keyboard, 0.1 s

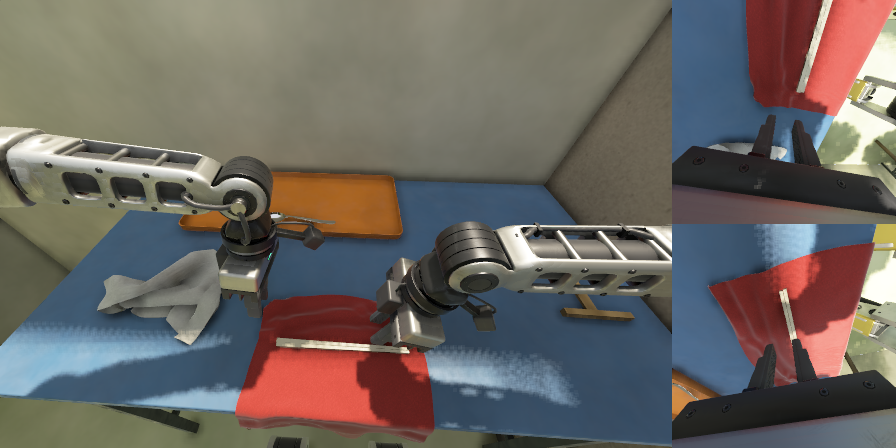R 70 413 171, -35 93 2, -6 0 -100, 24. L -128 385 203, -10 98 -17, -6 -17 -98, 24. Base. Camera 467, 0 71 70, 100 0 0

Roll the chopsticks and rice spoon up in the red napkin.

R> d7 r1 w4 l2 L> d2 w23 i1 l1
